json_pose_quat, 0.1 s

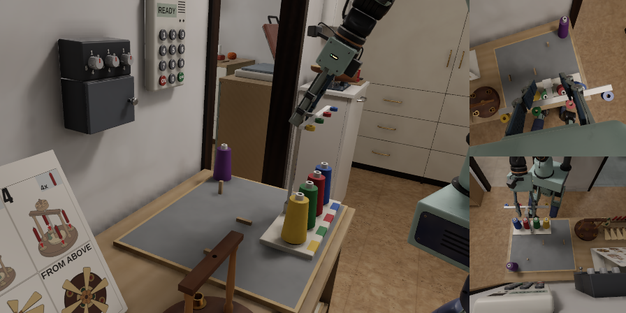R 434 62 289, 36 16 -92, 40 -92 0, 59. Base. Camera -117 764 499, 69 -63 -35, -65 -76 8
{"arm": {"position": [0.434, 0.062, 0.289], "rotation": [0.044, -0.958, -0.200, -0.200], "gripper": 0.059}, "base": [0.000, 0.000, 0.000]}

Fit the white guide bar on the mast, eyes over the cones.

{"arm": {"position": [0.429, 0.059, 0.306], "rotation": [0.045, -0.958, -0.200, -0.199]}}
